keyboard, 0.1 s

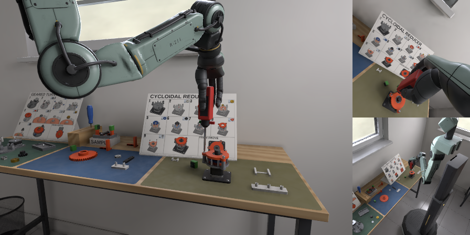R 97 69 666, 1 100 -1, 29 0 96, 35, tips 27 29 149, 26 83 150, 5 82 150, -16 77 145. Base. Camera 1096, 0 17 99, 100 1 0

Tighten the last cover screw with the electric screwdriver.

> x15
